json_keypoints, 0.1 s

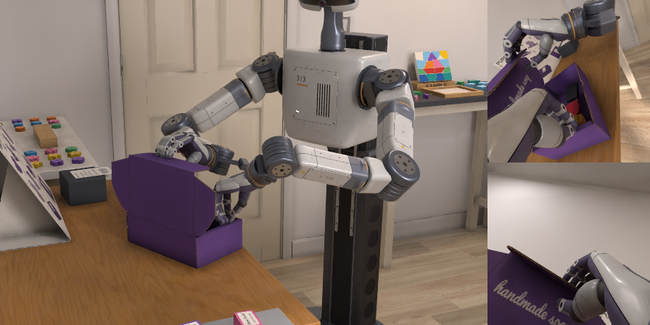R 678 -14 1029, 95 15 -27, 27 4 96, 28, tips 15 26 125, 22 69 126, 3 69 126, -13 68 123, -27 68 110. L 624 129 912, 4 -18 -98, -16 97 -18, 0, tips 14 -46 123, 21 -53 126, 4 -51 125, -13 -50 122, -27 -53 110. Base. Camera 1713 1162 1493, -71 -64 -28, -67 74 0
{"right": {"points": [563.6, -31.6, 1062.3, 671.1, -14.7, 1006.3, 684.1, -12.9, 1052.5], "thumb": [15.1, 26.2, 124.7], "index": [21.5, 69.3, 125.7], "middle": [2.9, 69.0, 126.2], "ring": [-12.8, 67.9, 123.1], "little": [-27.2, 68.1, 109.7]}, "left": {"points": [618.9, 150.4, 1030.1, 621.9, 138.9, 910.3, 625.2, 119.5, 913.9], "thumb": [13.9, -46.5, 122.9], "index": [20.7, -53.1, 126.1], "middle": [3.8, -50.6, 124.7], "ring": [-12.8, -50.5, 121.8], "little": [-27.4, -52.9, 109.6]}, "base": [0.0, 0.0, 0.000]}

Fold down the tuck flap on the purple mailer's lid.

{"right": {"points": [572.1, -32.0, 1063.7, 668.1, -17.2, 987.3, 692.1, -13.5, 1041.0], "thumb": [15.1, 21.2, 124.7], "index": [20.5, 78.3, 123.7], "middle": [4.9, 78.0, 123.2], "ring": [-11.8, 77.9, 120.1], "little": [-27.1, 75.1, 108.7]}, "left": {"points": [620.8, 149.1, 1022.4, 622.8, 138.0, 902.5, 626.1, 118.6, 906.0], "thumb": [17.3, -60.4, 117.1], "index": [20.4, -42.3, 121.9], "middle": [4.3, -46.0, 122.9]}}
